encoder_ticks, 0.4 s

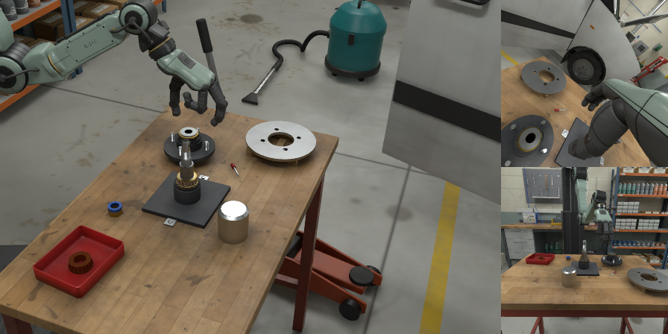R joints 7 14 107 -9 -85 11, 647 -81 176, 0 -2 -100, 94 -35 1, 81, tips 19 6 149, 31 106 150, 8 106 150, -14 49 79. Torso joints 729. Base. Camera 681 -1312 898, 7 81 -58, 100 -6 4
2124,2210,3269,1946,1080,2175,81,19,6,149,31,106,150,8,106,150,-14,49,79,729,0,0,2048

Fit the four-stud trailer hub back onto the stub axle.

2137,2176,3231,2174,1140,1851,82,19,6,148,31,107,150,8,107,150,-14,49,79,729,0,0,2048
